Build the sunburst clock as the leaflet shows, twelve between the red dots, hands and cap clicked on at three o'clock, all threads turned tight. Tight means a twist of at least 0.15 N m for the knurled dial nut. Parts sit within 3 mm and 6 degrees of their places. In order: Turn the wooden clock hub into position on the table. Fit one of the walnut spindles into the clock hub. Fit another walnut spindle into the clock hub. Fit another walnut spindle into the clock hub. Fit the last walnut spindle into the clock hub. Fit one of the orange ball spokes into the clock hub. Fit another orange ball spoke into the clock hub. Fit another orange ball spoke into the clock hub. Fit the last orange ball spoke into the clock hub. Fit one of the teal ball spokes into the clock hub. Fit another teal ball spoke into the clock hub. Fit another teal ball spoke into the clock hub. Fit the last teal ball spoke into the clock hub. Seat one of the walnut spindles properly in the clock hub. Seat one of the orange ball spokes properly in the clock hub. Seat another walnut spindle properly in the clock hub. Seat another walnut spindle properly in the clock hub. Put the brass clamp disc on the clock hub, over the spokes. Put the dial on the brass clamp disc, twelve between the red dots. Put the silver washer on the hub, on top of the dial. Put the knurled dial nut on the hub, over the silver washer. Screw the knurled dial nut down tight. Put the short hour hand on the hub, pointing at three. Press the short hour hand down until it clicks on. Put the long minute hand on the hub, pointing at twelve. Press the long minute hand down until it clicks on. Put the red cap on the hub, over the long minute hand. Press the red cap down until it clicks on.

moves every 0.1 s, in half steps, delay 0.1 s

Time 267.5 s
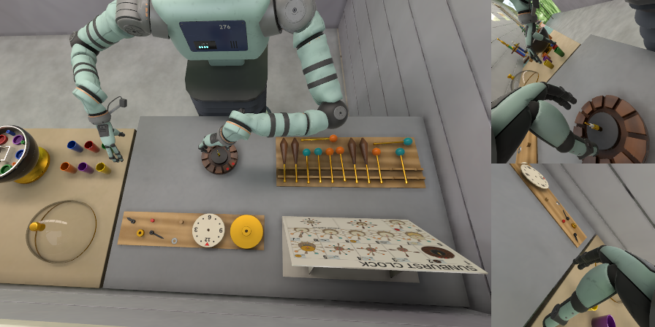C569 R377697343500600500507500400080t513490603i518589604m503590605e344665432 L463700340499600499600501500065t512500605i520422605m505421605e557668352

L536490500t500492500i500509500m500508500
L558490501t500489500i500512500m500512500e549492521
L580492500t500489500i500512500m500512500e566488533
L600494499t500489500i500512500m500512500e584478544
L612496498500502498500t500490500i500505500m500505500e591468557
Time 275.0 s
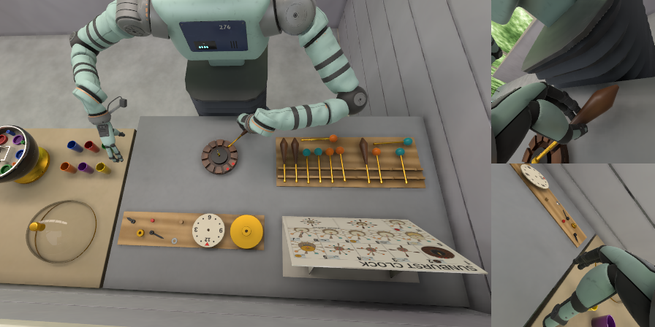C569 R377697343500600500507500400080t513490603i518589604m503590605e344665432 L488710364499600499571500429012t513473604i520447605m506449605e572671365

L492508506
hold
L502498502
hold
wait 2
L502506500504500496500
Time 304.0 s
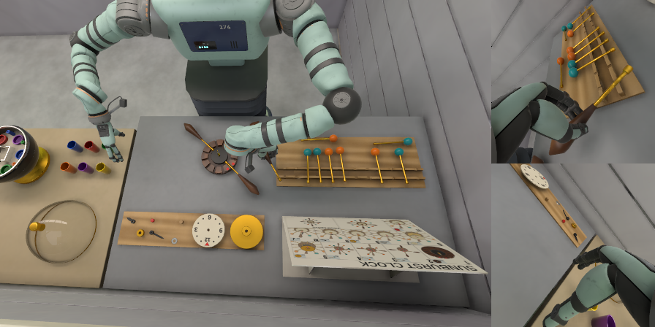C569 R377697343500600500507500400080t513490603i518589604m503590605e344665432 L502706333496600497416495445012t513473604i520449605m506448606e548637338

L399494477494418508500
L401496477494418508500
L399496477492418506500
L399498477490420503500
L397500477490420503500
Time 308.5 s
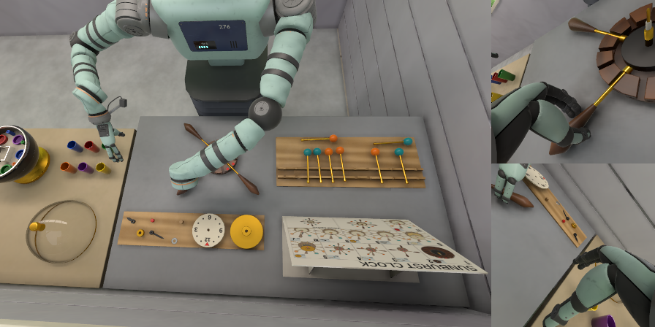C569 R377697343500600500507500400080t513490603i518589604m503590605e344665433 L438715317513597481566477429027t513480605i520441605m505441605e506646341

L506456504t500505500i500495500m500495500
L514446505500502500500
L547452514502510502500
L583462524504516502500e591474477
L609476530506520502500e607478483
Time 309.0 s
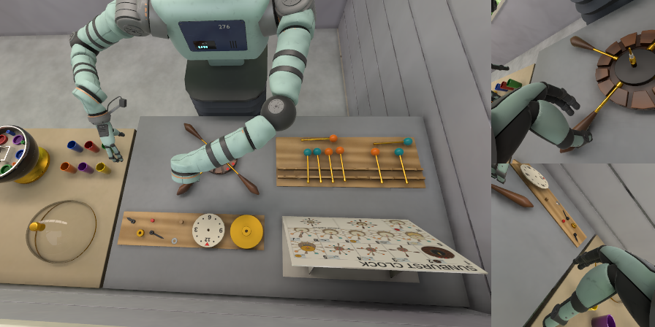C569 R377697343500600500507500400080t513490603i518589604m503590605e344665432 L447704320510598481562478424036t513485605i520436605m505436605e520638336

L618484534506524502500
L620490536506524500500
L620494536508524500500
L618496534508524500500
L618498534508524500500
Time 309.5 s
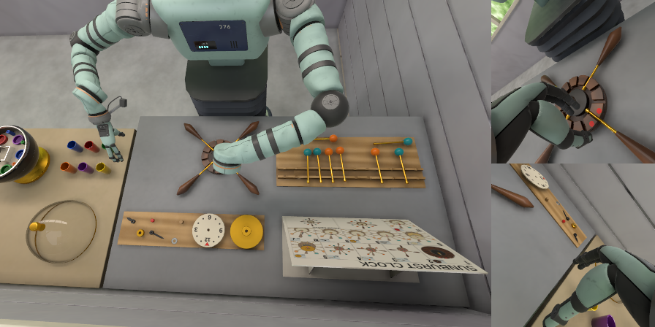C569 R377697343500600500507500400080t513490603i518589604m503590605e344665433 L479702329504599484544483412037t513485605i520436605m505436605e550636338

L620500534508524500500e590488533
L620500534508524498500
L620500534508524498500
L620500534508524500500
L620498534508524498500
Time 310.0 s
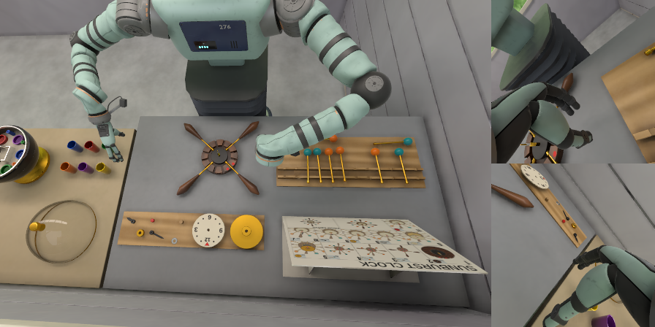C569 R377697343500600500507500400080t513490603i518589604m503590605e344665433 L511702338500599489523489403037t513485605i520436605m505436605e575633350

L618498534506524498500
L618500534506522498500
L620500534508522498500
L620500534508524496500
L616500534506524496500
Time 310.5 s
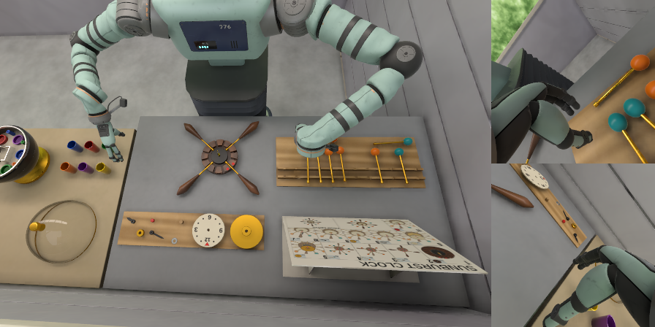C569 R377697343500600500507500400080t513490603i518589604m503590605e344665433 L543702347499600495502495400037t513485605i520436605m505436605e592627368

L608502534506522498500
L599502529506520498500
L583502524504518496500
L567504519504514496500
L545504514502510498500
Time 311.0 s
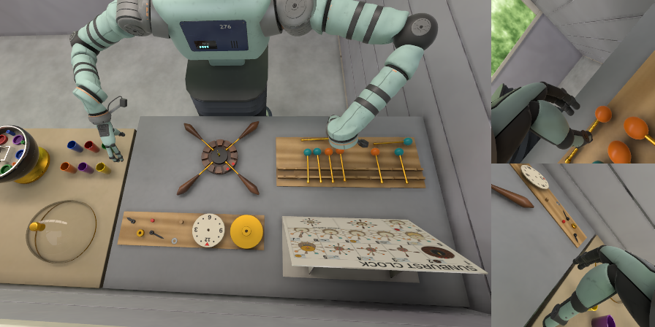C569 R377697343500600500507500400080t513490603i518589604m503590605e344665432 L568703354499600499485499401037t513485605i520436605m505436605e599622381

L528504509
L514502505500502498500
hold
hold
hold
hold
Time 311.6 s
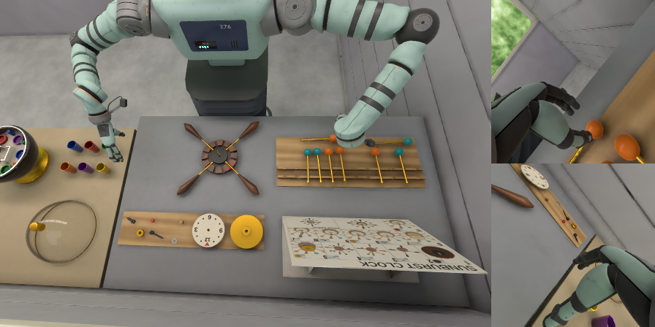C569 R377697343500600500507500400080t513490603i518589604m503590605e344665432 L572704355500600500482500402037t513485605i520436605m505436605e599621382

hold
L498498502
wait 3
L498516502500502500500e497506490
L496532500e495516484
L496534500500502502500e493520482
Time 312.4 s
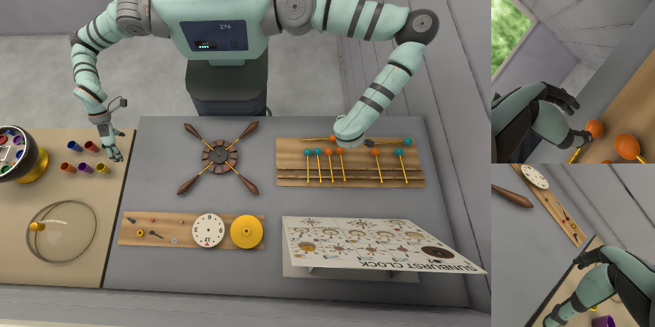C569 R377697343500600500507500400080t513490603i518589604m503590605e344665432 L571707355500600500481500402037t513485605i520436605m505436605e598623380

L498532500e493522484
R500496502 L500528500500500500500e496524492
L500524504e496520492
L500514504
hold
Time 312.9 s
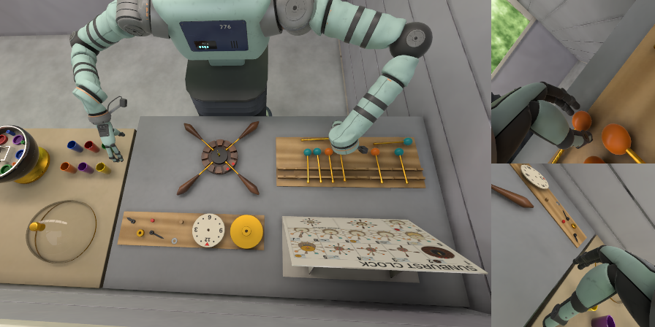C569 R377697343500600500507500400080t513490603i518589604m503590605e344665432 L571716355500600500481500402037t513485605i520436605m505436605e598628378

hold
Lt500495500i500502500m500502500
Lt500493500i500508500m500508500
Li500510500m500510500
Lt500495500i500505500m500505500
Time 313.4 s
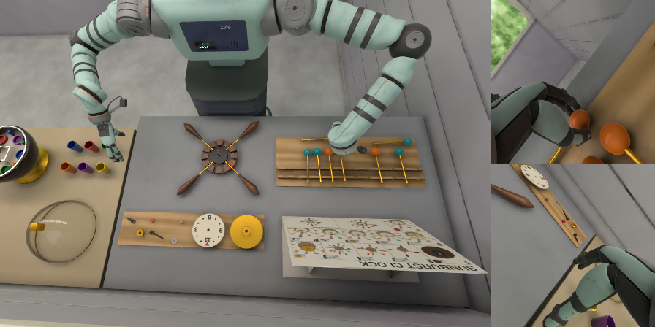C569 R377697343500600500507500400080t513490603i518589604m503590605e344665432 L570716355500600500481500402025t513480605i521442605m505442605e598628378

Li499502500m500502500
Lt500492498i499502499m500501499
Lt501485495i499507498m500506497
Lt502480493i499510497m500508496
hold
Li498511497m499509497
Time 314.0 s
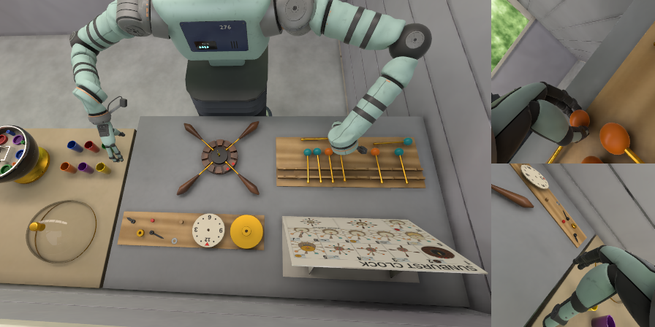C569 R377697343500600500507500400080t513490603i518589604m503590605e344665432 L571716355500600500481500402020t513476604i521443605m506444604e598628378

hold
hold
L500486502
L500472502
L498462502
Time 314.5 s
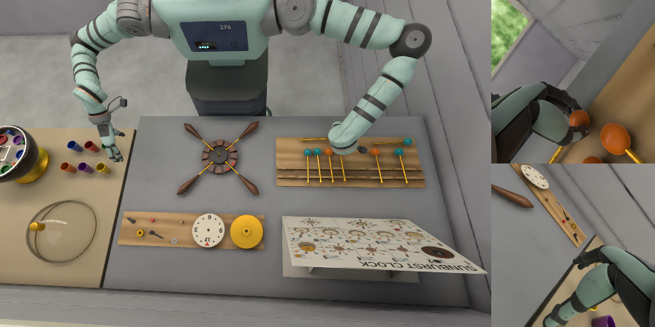C569 R377697343500600500507500400080t513490603i518589604m503590605e344665432 L570714355500600500481500402020t513476604i520443605m505444605e598626379

L488458499
L456464498500496502500
L420476496500490504500
L394486493500488504500
L382492492500488506500
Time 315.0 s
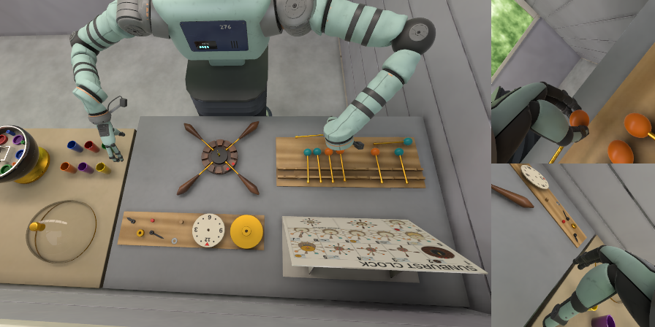C569 R377697343500600500507500400080t513490603i518589604m503590605e344665432 L558706354498600499486499401020t513476604i520443605m505445605e595626373

L378496492500486506500
L378496492500486506500
L378498494500486508500
L380502494500486508500e437530439
L388506492500488506500
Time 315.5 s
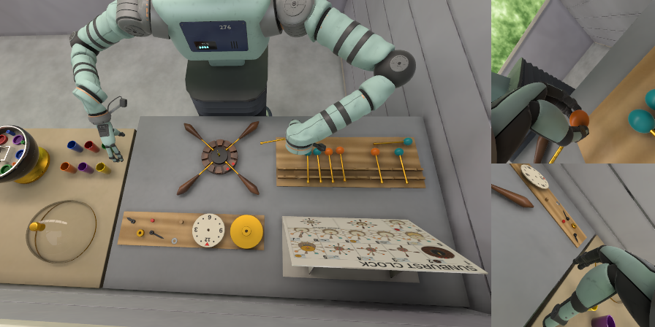C569 R377697343500600500507500400080t513490603i518589604m503590605e344665432 L525706352494600499498499400020t513476604i520443605m505445605e581634356

L398508493498488506500
L416514496498490506500
L436516497498494504500
L460518498500496504500
L480518501500496504500
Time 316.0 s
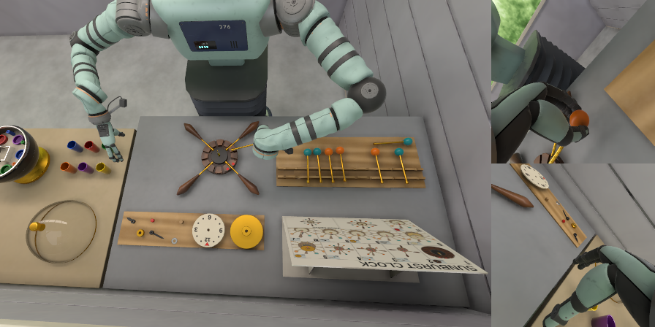C569 R377697343500600500507500400080t513490603i518589604m503590605e344665433 L501709350491600498506498400020t513476604i520443605m505445605e568642347

L494510502
Lt501482494
hold
hold
hold
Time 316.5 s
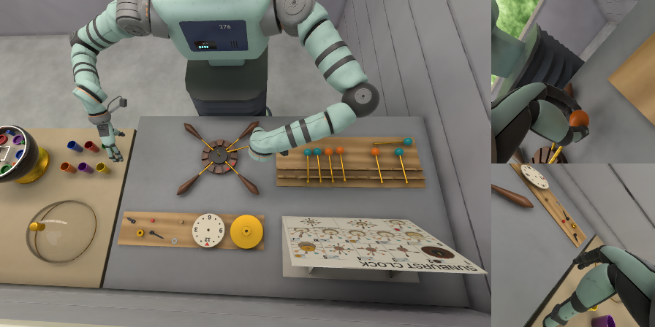C569 R377697343500600500507500400080t513490603i518589604m503590605e344665433 L499711349490599498507498400020t513476604i520443605m505444605e568643347

hold
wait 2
L504510500500502496500
L504522500500504492500
L504524502
L502520502t501486496i499509498m500506498
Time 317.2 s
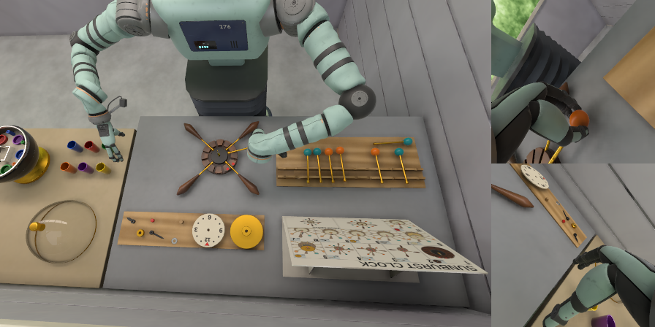C569 R377697343500600500507500400080t513490603i518589604m503590605e344665433 L500716349493600498505499400020t513476604i520443605m505444605e566645347

L502510502t500495499i500503499m500502499
L502502502t500501500i500499500m500499500
L502498502t500501500i500498500m500499500
Lt500501500i500498500m500498500
Lt500502500i500498500m500498500
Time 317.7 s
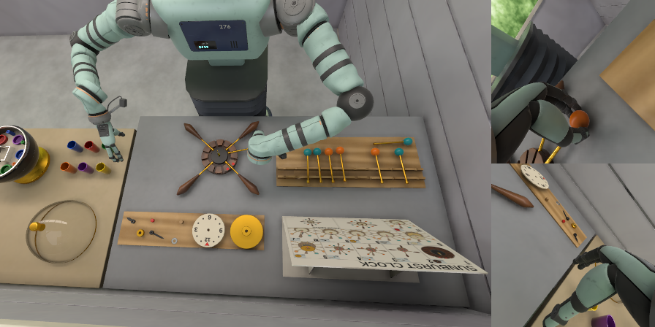C569 R377697343500600500507500400080t513490603i518589604m503590605e344665433 L500717349493600498506498400024t512479604i520441605m505443605e565646347

Lt501506500i500495500m500494500
Lt501506500
hold
Lm501498500
Lt500501500
